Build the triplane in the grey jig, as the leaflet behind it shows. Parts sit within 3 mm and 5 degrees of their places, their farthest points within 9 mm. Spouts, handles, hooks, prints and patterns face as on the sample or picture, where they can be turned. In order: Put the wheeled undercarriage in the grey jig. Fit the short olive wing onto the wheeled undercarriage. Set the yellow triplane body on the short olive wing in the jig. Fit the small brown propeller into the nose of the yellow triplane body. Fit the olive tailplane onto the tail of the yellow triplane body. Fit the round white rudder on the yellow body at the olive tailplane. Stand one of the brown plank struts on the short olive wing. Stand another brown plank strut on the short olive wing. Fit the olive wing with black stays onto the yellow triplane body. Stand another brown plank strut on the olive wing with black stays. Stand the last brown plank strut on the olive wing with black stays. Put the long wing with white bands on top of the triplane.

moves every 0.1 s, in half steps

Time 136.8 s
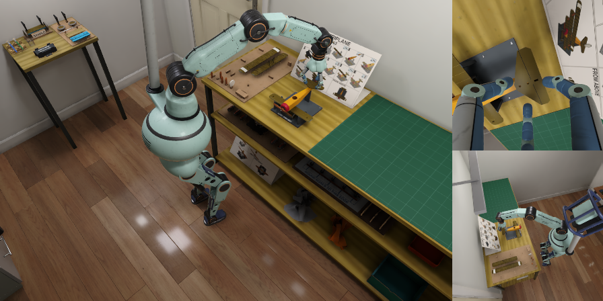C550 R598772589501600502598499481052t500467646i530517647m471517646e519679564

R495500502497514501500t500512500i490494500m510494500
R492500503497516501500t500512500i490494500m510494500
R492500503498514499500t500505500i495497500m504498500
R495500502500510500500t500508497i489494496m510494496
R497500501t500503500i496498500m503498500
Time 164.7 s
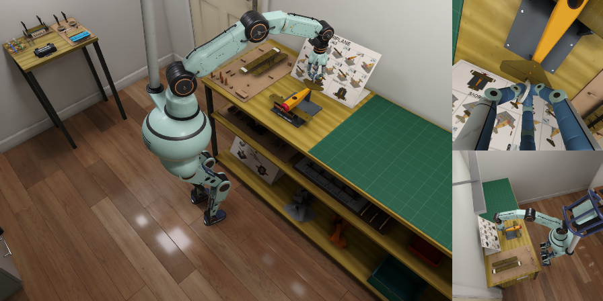C550 R600767594502600500434501575002t500488647i506504646m494504646e520682567

R496504498497496492500
R496504498i492495495m509495495
R500506500
R504510502
R503510504
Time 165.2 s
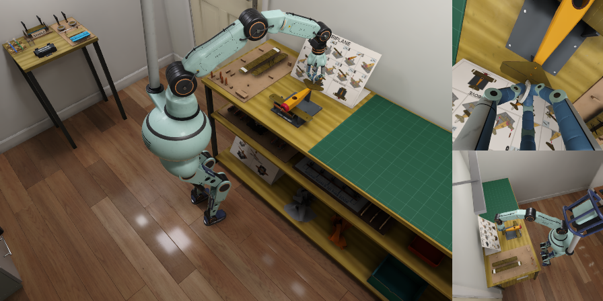C550 R600769594505600499433504574002t500488647i506504646m494504646e519680568

R501508503
R500506500
hold
hold
hold
hold
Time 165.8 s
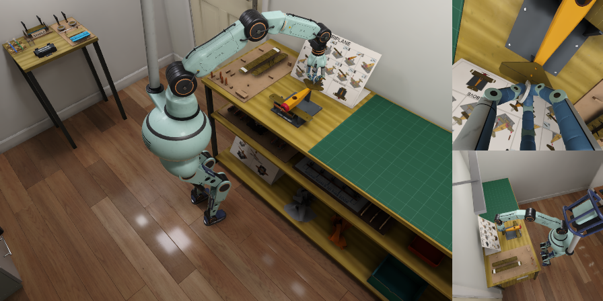C550 R600770594505600499433504574002t500488647i506504646m494504646e519681568

hold
R500504500
R500506500501502498500
R496506498509502491500
R494502495514500487500
R499502497504500497500
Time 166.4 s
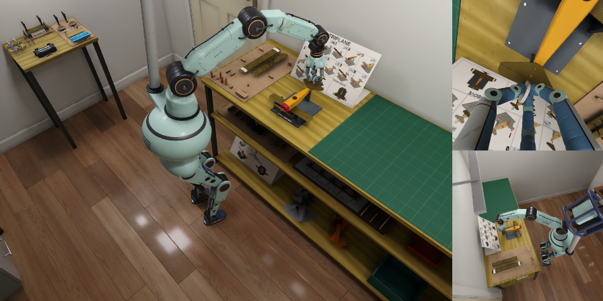C550 R600771594511599504433504575002t500488647i506504646m494505646e517676566

R506502505489500512500
R511504510480500521500
R508502506481500519500
R502502501496500503500
R495502497511500488500
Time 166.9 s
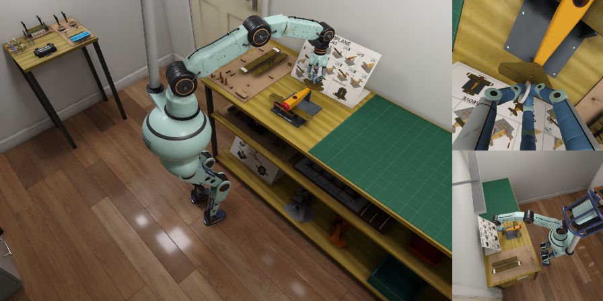C550 R601772595500600495433504574002t500488647i506504646m494505646e522687570

R490500493519500481500
R490500493519500481500
R499500497505500496500
R507502504486500513500
R511504510480500521500
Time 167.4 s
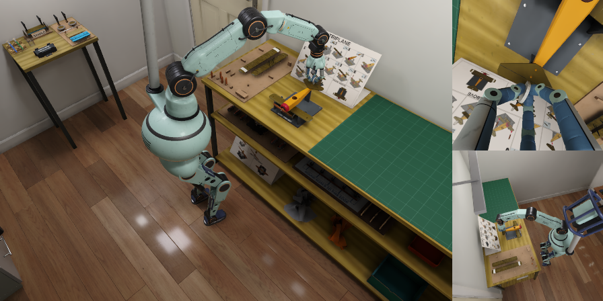C550 R600771594509600503433504574002t500488647i506504646m494505646e519680568

R507502508481500519500
R502502501495500504500
R496500495512500486500t500508496
R491500491520500479500
R490500493519500481500
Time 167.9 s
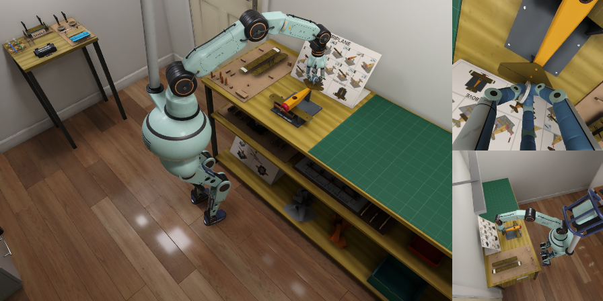C550 R600772594508600502433504574002t500488647i506504646m494505646e518679567

R498502499504500497500
R506502505488500514500
R512504508480500521500
R508502506481500519500
R501502503496500503500
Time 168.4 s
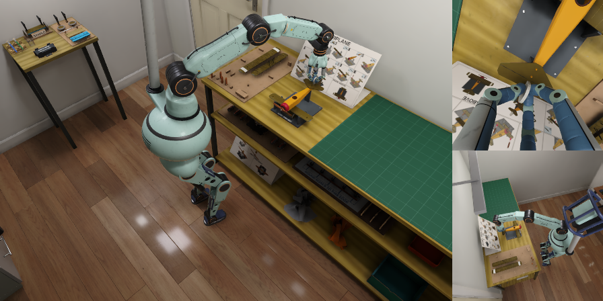C550 R601772595499600494433504574002t500488647i506504646m494505646e522688570

R495500497511500488500
R492498494512500486500
R496500495509502491500
R500500500503500499500
R502500501496500503500
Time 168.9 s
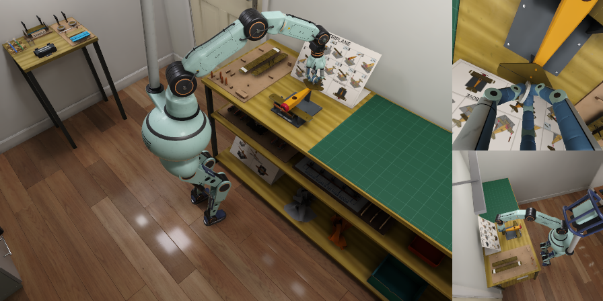C550 R600772594507600501434504575002t500488647i506504646m494505646e519680568

R502500501496500503500
hold
R500500500499500502500
hold
hold
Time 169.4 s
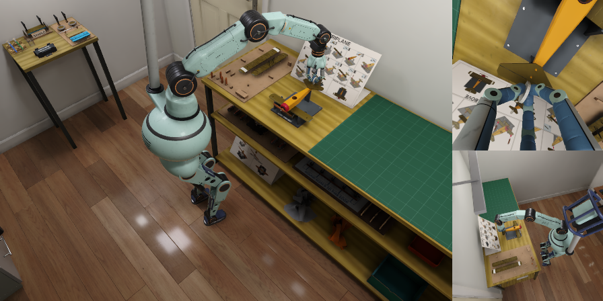C550 R600772594505600499433504575002t500488647i506504646m494505646e519681568

hold
Rt500504498i496497497m504497497
Rt500501500i499500500m501500500
Rt500498500i502501500m498501500
Rt500496500i504502500m496502500
Rt500494500i507503500m493503500
Rm493503500
Rt500499499
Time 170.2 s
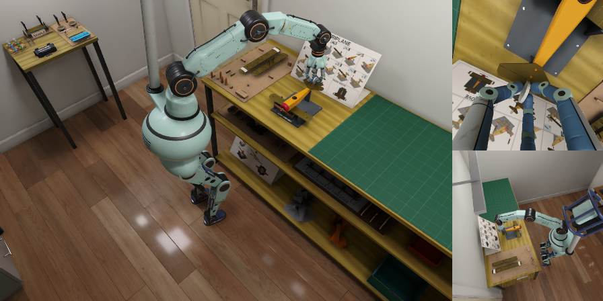C550 R600772594505600499433504575016t500482647i513508647m488508646e519681568

Rt500501500i502501500
Rt500501500m498500501
hold
Ri501500500
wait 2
R500484500
R500468500t500501499i499499499m502499499
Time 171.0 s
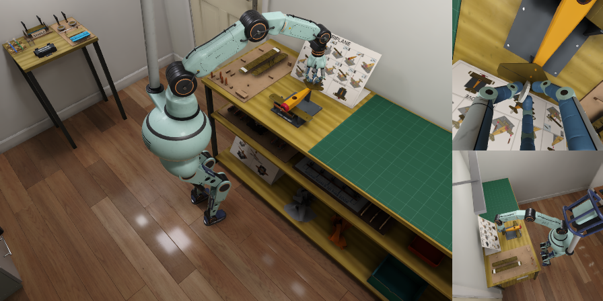C550 R600771594505600499433504575019t500482647i515508647m485509647e519681568

R494456504501500498500t500501500i499500500m501499500
R483454507502500496500t500501500i499500500
R460458516503500490500
R437468526506500485500
R416476533508500484500
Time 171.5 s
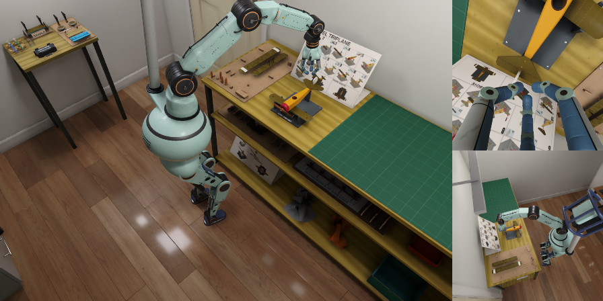C550 R592760598512599502434507575017t500484647i514508646m486508647e509666568

R402486537511500483500
R399496538510500485500
R398502540510500489500
R398506540510500494500
R397506539509498496500
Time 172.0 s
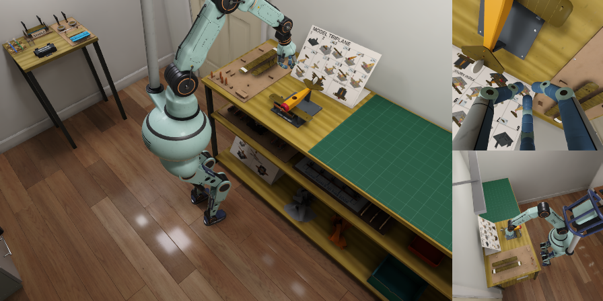C550 R566759609525596511435508576017t500484647i514508646m486508647e489648567

R397508539510498498500
R399510538508500502500
R399512538507500504500
R401512539506498505500
R399514538505498507500
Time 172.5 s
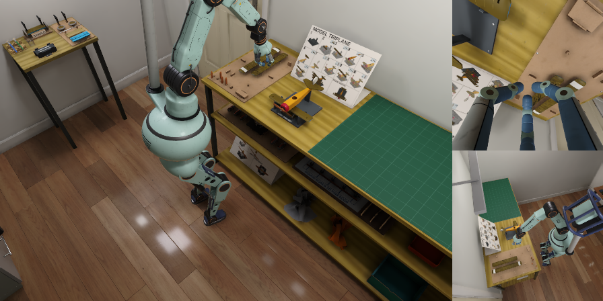C550 R538761620525595518434502575017t500484647i514508646m486508647e476641567

R402514537504500509500
R401516539502500510500
R401518539500498513500
R399520538497498514500
R401520539494500515500
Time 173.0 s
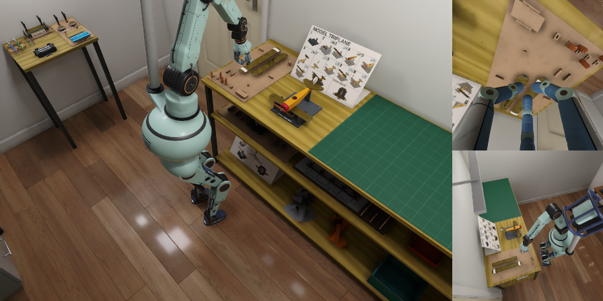C550 R510766630515597519434496575017t500484647i514508646m486508647e469640570

R404522538492500516500
R405528536490500515500
R407534536487498516500
R416538533486498515500
R434544527486500511500
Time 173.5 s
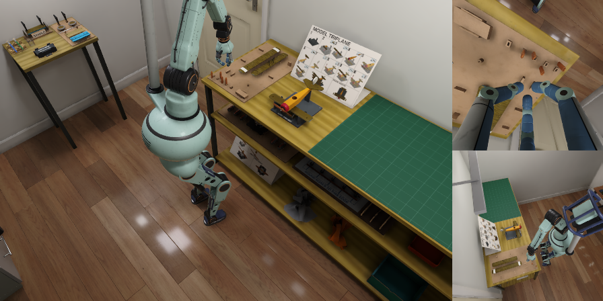C550 R484774639503600509434495575017t500484646i514508646m486508647e466644582

R451548520489500508500
R474542511493500505500
R492532503
R498518499
hold
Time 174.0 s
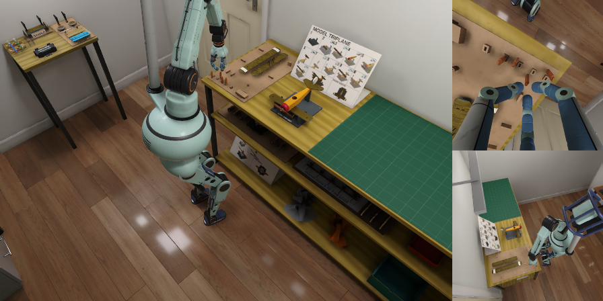C550 R477784642499600502435498576017t500484647i514508646m486508647e467650592

hold
hold
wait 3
R501510503
R501520503500502500500
R502526501
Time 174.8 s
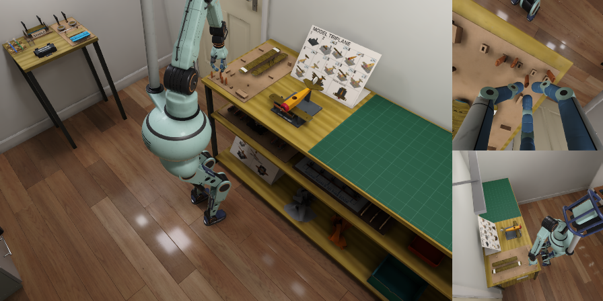C550 R477786642499600503435497576017t500484647i514508646m486508647e467651593

R500528500
R500524500
R500516500
R501508498
hold
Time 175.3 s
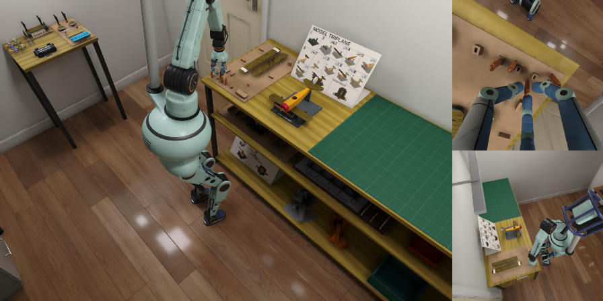C550 R478791642499600502435497576017t500484647i514508646m486508647e469654596

R500500500
Rt500505500i496498500m505498500
hold
Rt500505500i496498500m505497500
Rt500505500i496497500m505497499
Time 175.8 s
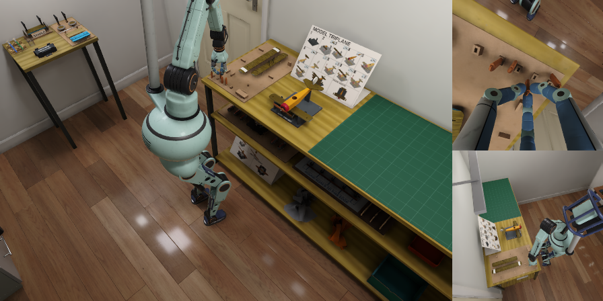C550 R478791642499600503435497576008t500489647i511506647m490506647e469654596

Rt500503500i496497500m503498499
Rt500502499i497498498m504497498
Rt500505496i493496495m508495495
hold
Rm507496496
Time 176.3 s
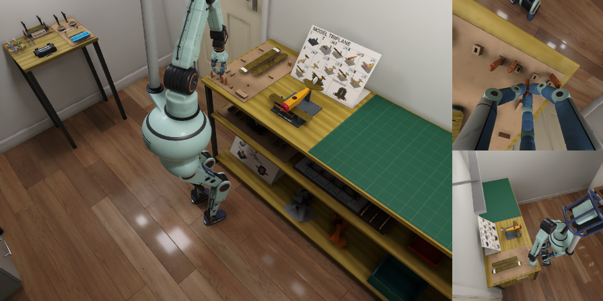C550 R478791642499600503435497576005t500489646i509506646m491505647e469654596

Ri495497497
hold
Rt500505498
hold
R500498500
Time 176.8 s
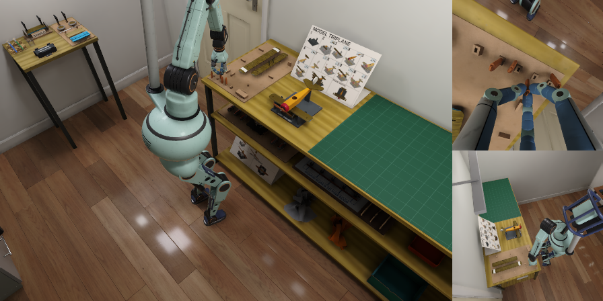C550 R478791642499600503435497576005t500489646i510506646m491505647e469654596

R500486500
R501472498
R508456493
R519446485
R537446472499498502500
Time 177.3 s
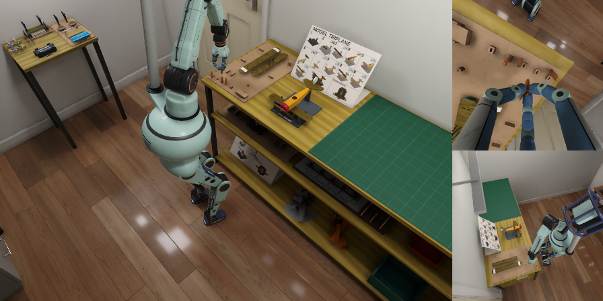C550 R481781639499600503435497576005t500489646i510506646m491505647e467649590

R552448459
R564454450498498499500
R572462443496498498500
R576468440
R579472437497496501500
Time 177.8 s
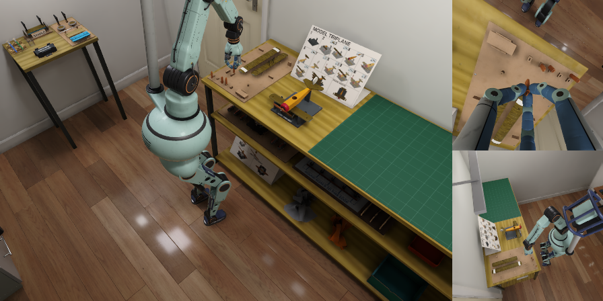C550 R500770625499600501434498575005t500489646i510506646m491505647e470642576

R579476435
R579480435498498499500
R580484433496498498500
R580486433496496498500
R580488433
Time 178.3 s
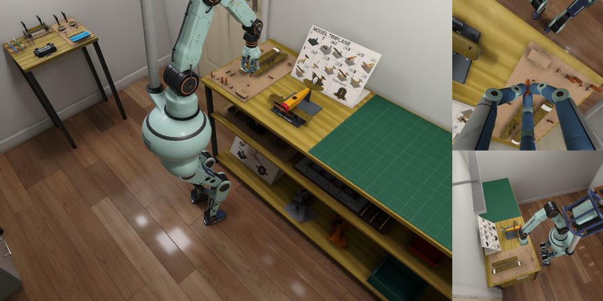C550 R522765606499600500431499572005t500489646i510506646m491505647e475641567

R579492430496498498500
R579498430496498500500
R578504432496496500500
R571512437
R562520442
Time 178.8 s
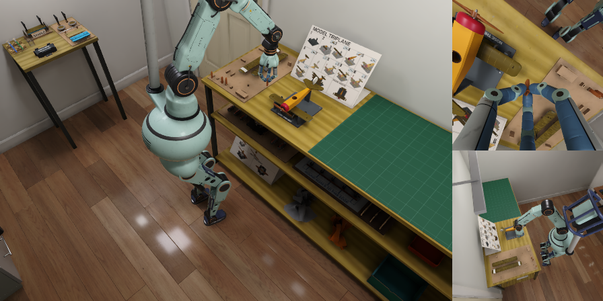C550 R542766588498600498429500571005t500489646i510506646m491505647e484644562

R548532455498498499500
R531540471i495496497m505495497
R516538486
R505528496
R500516500
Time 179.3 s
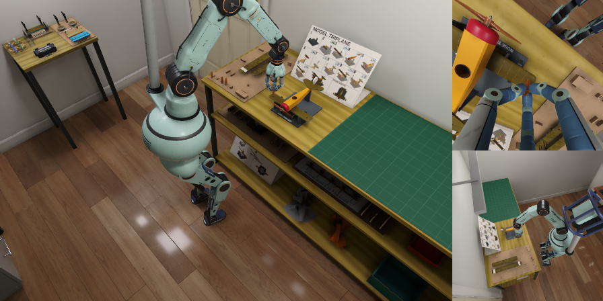C550 R548774582499600497429501570005t500489646i510505646m491505647e493649562

hold
hold
hold
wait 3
R500502500504502497500
R502502501506504496500
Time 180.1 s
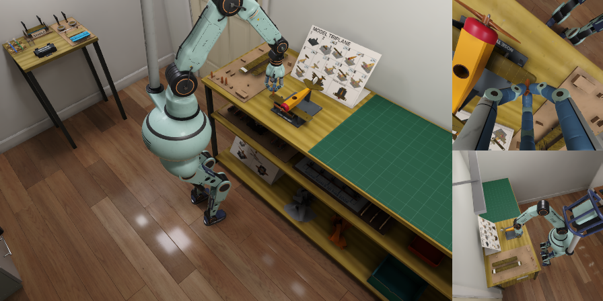C550 R548775582500600498429501571005t500489646i510505646m491505647e493649562

R499502502506504496500
R499504502505504496500
R501506503504504497500
R500508500503502499500
R498510499
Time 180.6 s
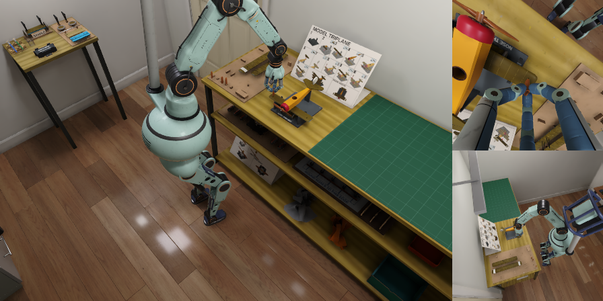C550 R548776583502600502432500573005t500489646i510505646m491505647e493649562

R498512499
R498512499
R500510500
hold
hold
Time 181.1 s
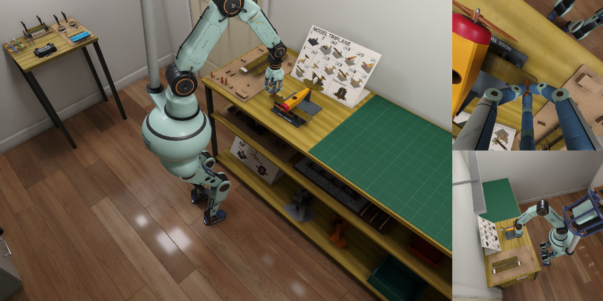C550 R548779583502600502432500573005t500489646i510505646m491505647e494650562

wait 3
Rt500503499i498498499m503498499
Rt500501500i499500500m501500500
Rt500498500i502501500m498501500
Rt500496500i504502500m496502500
hold
Ri502501500m496502500
Rt500499500m498501500
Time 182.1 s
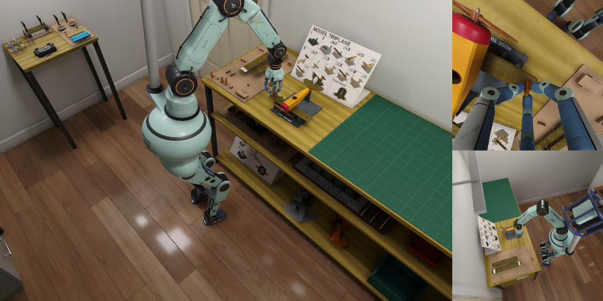C550 R548779583502600502432500573014t500485647i513507646m487507647e494650562

Rt500499500
hold
hold
hold
hold
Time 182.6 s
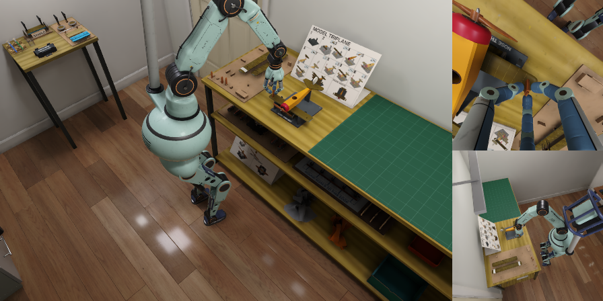C550 R548779583502600502432500573015t500484647i513507646m486508647e494650562

R500484500
R500468500m500501500
R494456504501502498500
R483452511503504495500
R464456526505510491500
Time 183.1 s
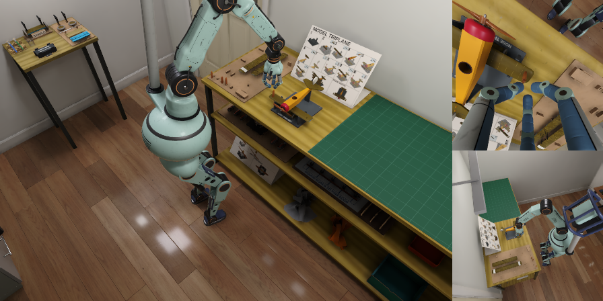C550 R546770584504600503433500574015t500484647i513507646m486508647e488645560

R444466539508518488500
R429480551510524489500
R418492559512526490500
R412500561513526496500
R412504561513526500500
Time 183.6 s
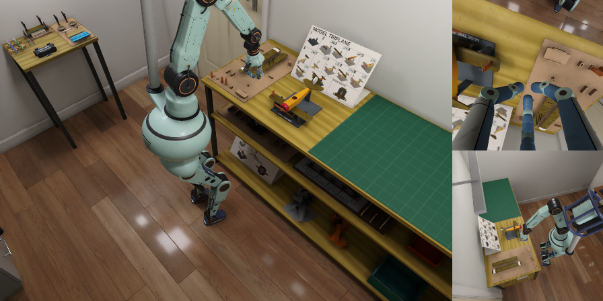C550 R527765598515598511450498586016t500484647i513507646m486508647e472637559

R414508562512526504500
R415510560510526507500
R414514562505526512500
R414516562503526513500
R414520562499526515500
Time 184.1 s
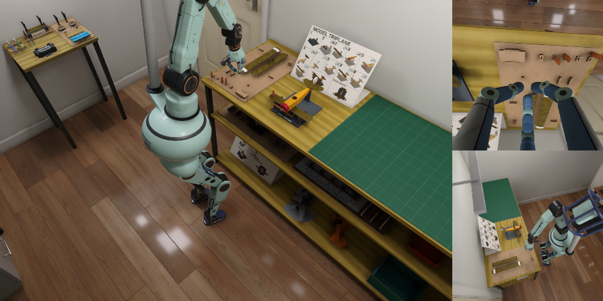C550 R501769616511599513475489596016t500484647i513507646m486508647e466637564

R418524559496526516500
R421532556492524516500
R428540553487522516500
R445548541489516512500
R463552528491512509500
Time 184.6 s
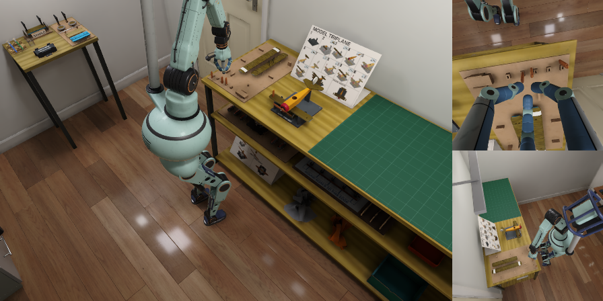C550 R482779629500600504496496600016t500484647i513507646m486508647e467643580

R482544513
R494532504
R498518499
hold
hold
hold
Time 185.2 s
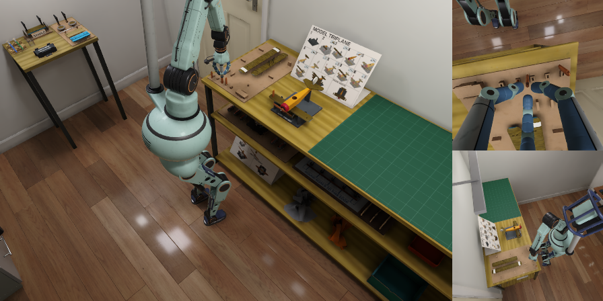C550 R480785630499600502497497600016t500484647i513507646m486508647e469647587

hold
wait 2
R502510501
R501520503500498500500
R501528503
R500528500
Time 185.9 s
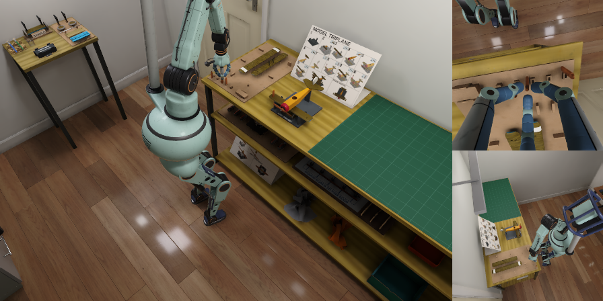C550 R481789630499600502496498600016t500484647i513507646m486508647e470650589

R501522498
R500516500
R500510500
hold
hold
Rt500505500i496498501m505497500
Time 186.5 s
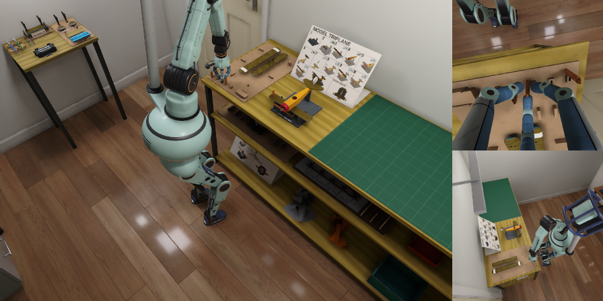C550 R481792630499600502496498600016t500484647i513507646m486508647e471652592

hold
Rt500505500i496498500m505497500
Rt500505499i494497499m505496499
Rt500501499i498498499m502498499
Rt500504497i494496496m506496496
